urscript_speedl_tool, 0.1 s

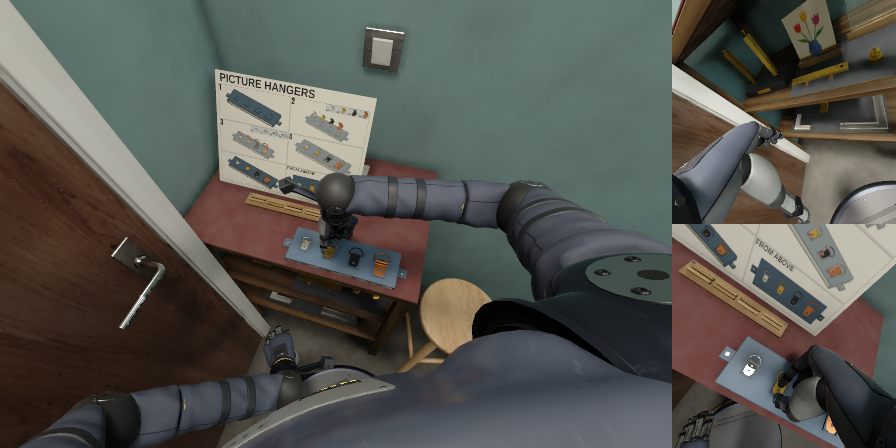R -26 618 335, -21 89 -39, 28 44 85, 1, tips 15 35 124, 16 58 125, 6 44 73, -10 42 64, -21 39 59. L -130 894 138, 0 100 0, 37 0 -93, 96, tips 15 12 123, 21 -106 124, 4 -106 125, -13 -107 122, -28 -104 102. Base. Head -22 57. Camera 1535, 0 84 54, 100 0 0

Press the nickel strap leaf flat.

speedl(in_tool([0.138, 0.008, -0.012, 0.00, 0.00, 0.00]), a=5) # right
rq_move(241) # right
set_thumb([0.000, 0.000, 0.000]) # right
set_index([0.000, 0.000, 0.000]) # right
set_middle([0.000, 0.000, 0.000]) # right
set_ring([0.000, 0.000, 0.000]) # right
set_little([0.000, 0.000, 0.000]) # right
speedl(in_tool([0.000, 0.000, 0.000, 0.00, 0.00, 0.00]), a=5) # left
rq_move(0) # left
set_thumb([0.000, 0.000, 0.000]) # left
set_index([0.000, 0.000, 0.000]) # left
set_middle([0.000, 0.000, 0.000]) # left
set_ring([0.000, 0.000, 0.000]) # left
set_little([0.000, 0.000, 0.000]) # left
set_base([0.000, 0.000, 0.00])
set_head([0.00, 0.00])
